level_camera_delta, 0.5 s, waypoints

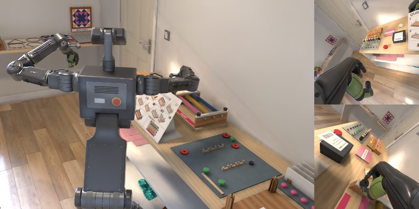R 172 923 2108, 1 100 0, -49 0 87, 13, tips 15 27 124, 15 65 126, 6 45 62, -10 43 56, -22 41 51. L -486 689 1882, 1 100 0, -26 0 -97, 16, tips 17 -26 107, 17 -69 108, 6 -44 74, -10 -40 66, -22 -39 60. Base. Camera 1857, 3 44 90, 100 -6 0

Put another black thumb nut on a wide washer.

R500501501500500500487t500510497i502489497m500500501r500500500l501500501 L500500500500500500501t500500500i500500500m500500500r500501500l501500500
